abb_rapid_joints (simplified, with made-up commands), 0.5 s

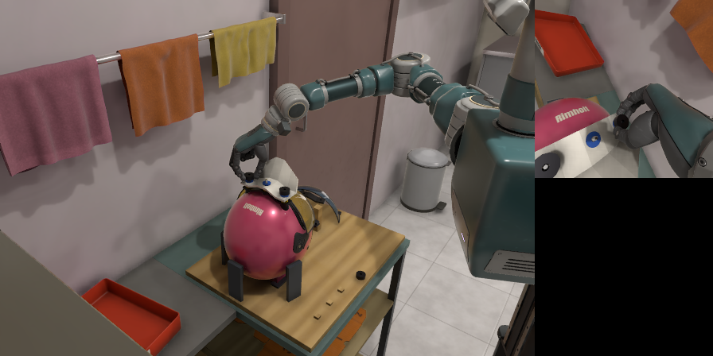R joints 95 77 -102 107 72 -48 27, 543 -321 1083, 0 0 -100, 98 18 0, 19, tips 16 30 124, 24 63 125, 6 66 125, -9 41 57, -21 41 52. Torso joints 820. Base. Camera 308 642 1639, 17 -85 -50, -98 -19 0
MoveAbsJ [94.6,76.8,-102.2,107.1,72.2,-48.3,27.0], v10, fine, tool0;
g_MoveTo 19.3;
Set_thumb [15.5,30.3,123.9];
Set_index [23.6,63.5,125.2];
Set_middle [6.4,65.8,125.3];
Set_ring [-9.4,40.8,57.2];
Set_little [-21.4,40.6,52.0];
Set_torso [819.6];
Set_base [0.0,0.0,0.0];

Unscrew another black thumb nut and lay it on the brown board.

MoveAbsJ [88.9,72.3,-95.3,88.4,116.8,-56.1,-49.2], v150, fine, tool0;
g_MoveTo 5.0;
Set_thumb [14.6,39.6,121.3];
Set_index [23.0,59.3,123.9];
Set_middle [6.5,59.5,123.1];
Set_ring [-10.7,43.0,56.9];
Set_little [-21.3,41.2,51.3];
Set_base [-0.1,-0.1,0.0];
